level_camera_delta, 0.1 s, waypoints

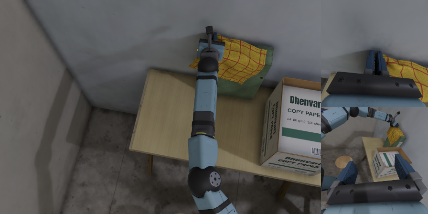R 660 950 48, -82 26 51, 38 -40 83, 94. L 157 1083 709, 18 34 92, 98 2 -19, 6. Camera 1459, -4 93 36, 100 4 0

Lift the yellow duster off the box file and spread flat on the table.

R500500500 L501500499502496508499
